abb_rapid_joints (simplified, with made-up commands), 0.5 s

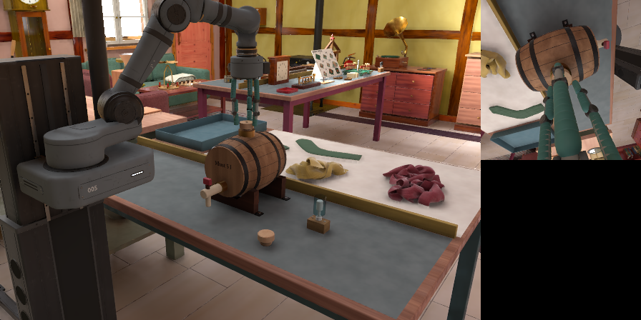R joints -97 29 26 78 -27 91 17, 197 516 1070, 1 0 -100, 40 -92 1, 53. Torso joints 767. Base. Camera 993 -514 1382, -59 74 -32, 78 62 0
MoveAbsJ [-96.6,29.5,25.9,78.0,-27.4,90.7,16.6], v10, fine, tool0;
g_MoveTo 53.3;
Set_torso [766.9];
Set_base [0.0,0.0,0.0];

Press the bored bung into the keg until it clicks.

MoveAbsJ [-95.4,27.8,25.4,75.4,-29.1,94.8,15.4], v30, fine, tool0;
Set_base [-0.1,0.0,0.0];
